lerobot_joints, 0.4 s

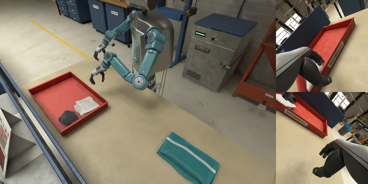R joints 38 43 -51 135 23 -91 56, 412 -154 935, 2 0 -100, 99 15 2, 45, tips 15 17 124, 21 77 126, 4 77 125. L joints 40 36 -46 123 17 -95 59, 475 179 937, 5 1 -100, -99 -11 -5, 50, tips 15 -14 124, 21 -79 125, 4 -79 125. Torso joints 335. Base. Camera 467 1161 1675, -22 -71 -67, -96 29 1
{"right_j1.pos": 37.8, "right_j2.pos": 42.8, "right_j3.pos": -50.8, "right_j4.pos": 134.8, "right_j5.pos": 22.6, "right_j6.pos": -90.5, "right_j7.pos": 55.6, "right_grip.pos": 47, "right_thumb_x.pos": 14.9, "right_thumb_y.pos": 16.9, "right_thumb_z.pos": 124.4, "right_index_x.pos": 21.3, "right_index_y.pos": 77.2, "right_index_z.pos": 125.6, "right_middle_x.pos": 3.9, "right_middle_y.pos": 77.5, "right_middle_z.pos": 125.4, "left_j1.pos": 39.9, "left_j2.pos": 36.2, "left_j3.pos": -46.4, "left_j4.pos": 123.2, "left_j5.pos": 17.0, "left_j6.pos": -94.7, "left_j7.pos": 58.8, "left_grip.pos": 52, "left_thumb_x.pos": 15.1, "left_thumb_y.pos": -14.2, "left_thumb_z.pos": 124.3, "left_index_x.pos": 20.9, "left_index_y.pos": -78.7, "left_index_z.pos": 125.2, "left_middle_x.pos": 4.4, "left_middle_y.pos": -79.1, "left_middle_z.pos": 125.2, "t1.pos": 335.0, "forward.pos": 0.0, "left.pos": 0.0, "turn_left.pos": 0.0}

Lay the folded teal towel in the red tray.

{"right_j1.pos": 38.5, "right_j2.pos": 32.0, "right_j3.pos": -55.7, "right_j4.pos": 131.0, "right_j5.pos": 11.5, "right_j6.pos": -99.8, "right_j7.pos": 62.6, "right_grip.pos": 52, "right_thumb_x.pos": 15.0, "right_thumb_y.pos": 15.0, "right_thumb_z.pos": 124.4, "right_index_x.pos": 21.2, "right_index_y.pos": 78.9, "right_index_z.pos": 125.6, "right_middle_x.pos": 3.9, "right_middle_y.pos": 79.3, "right_middle_z.pos": 125.4, "left_j1.pos": 37.1, "left_j2.pos": 31.1, "left_j3.pos": -53.1, "left_j4.pos": 129.8, "left_j5.pos": 11.0, "left_j6.pos": -99.3, "left_j7.pos": 60.3, "left_grip.pos": 52, "left_thumb_x.pos": 15.3, "left_thumb_y.pos": -14.2, "left_thumb_z.pos": 124.0, "left_index_x.pos": 20.9, "left_index_y.pos": -78.2, "left_index_z.pos": 125.2, "left_middle_x.pos": 4.4, "left_middle_y.pos": -78.4, "left_middle_z.pos": 125.2, "t1.pos": 335.0, "forward.pos": 0.0, "left.pos": 0.0, "turn_left.pos": 0.0}
